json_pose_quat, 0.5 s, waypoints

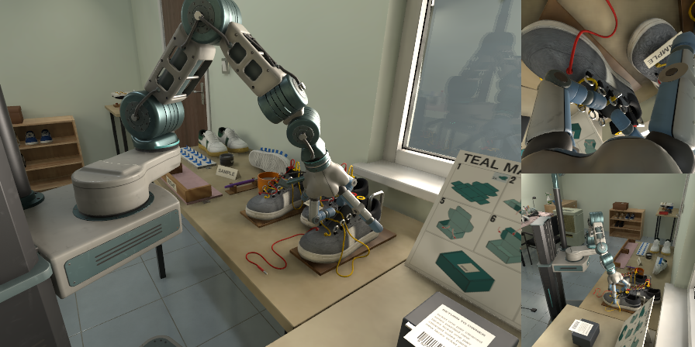R 436 -357 93, 38 -23 -89, 85 -29 44, 17, tips 0 -16 128, 121 0 141, 0 19 127, -118 0 144. Base. Camera -229 -583 456, 77 54 -35, 58 -82 0
{"arm": {"position": [0.436, -0.357, 0.093], "rotation": [0.211, 0.797, 0.559, 0.093], "gripper": 0.017, "thumb": [0.000, -0.016, 0.128], "index": [0.121, 0.000, 0.141], "middle": [0.000, 0.019, 0.127], "ring": [-0.118, 0.000, 0.144]}, "base": [0.000, 0.000, 0.000]}

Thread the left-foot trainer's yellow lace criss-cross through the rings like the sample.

{"arm": {"position": [0.438, -0.338, 0.104], "rotation": [0.182, 0.803, 0.555, 0.117], "gripper": 0.012, "thumb": [0.000, -0.017, 0.128], "index": [0.124, 0.000, 0.138], "middle": [0.000, 0.016, 0.127], "ring": [-0.124, 0.000, 0.138]}}
